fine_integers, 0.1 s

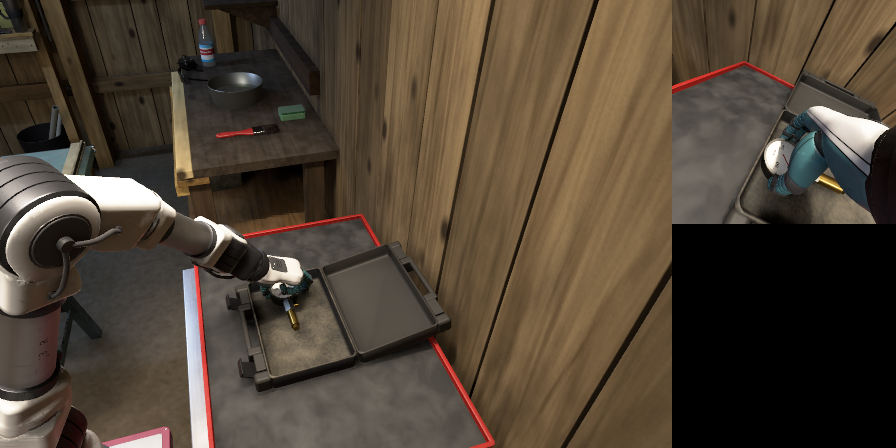R 547 -534 983, 21 1 -98, 3 -100 0, 54, tips 15 13 124, 24 81 125, 6 82 125, -10 40 63. Camera -187 -434 1731, 76 -23 -61, -29 -96 0
54700,-53383,98256,-31212,-479,-3307,5382,1514,1258,12431,2387,8094,12527,630,8187,12513,-1003,4041,6341

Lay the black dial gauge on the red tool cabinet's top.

54721,-53443,99172,-31214,-482,-3308,3883,1746,4452,11695,2187,6388,12228,628,6481,12122,-1004,4042,6131
